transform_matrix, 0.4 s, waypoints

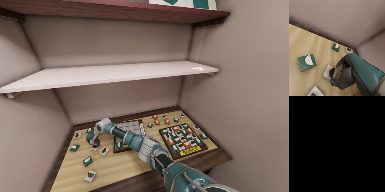R 688 -27 47, 1 1 -100, 73 69 1, 23, tips 15 20 125, 15 73 126, 7 43 74, -10 40 66, -22 39 60. Base. Camera 127 -57 692, 70 -52 -49, -60 -80 0
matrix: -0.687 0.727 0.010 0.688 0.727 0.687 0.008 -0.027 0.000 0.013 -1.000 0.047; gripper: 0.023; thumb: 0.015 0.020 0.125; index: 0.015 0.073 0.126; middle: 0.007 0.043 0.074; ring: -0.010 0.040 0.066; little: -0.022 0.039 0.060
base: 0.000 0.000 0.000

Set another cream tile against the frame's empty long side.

matrix: -0.686 0.727 0.009 0.688 0.727 0.686 0.009 -0.027 0.000 0.013 -1.000 0.038; gripper: 0.004; thumb: 0.015 0.028 0.123; index: 0.015 0.066 0.124; ring: -0.010 0.040 0.065; little: -0.021 0.039 0.059
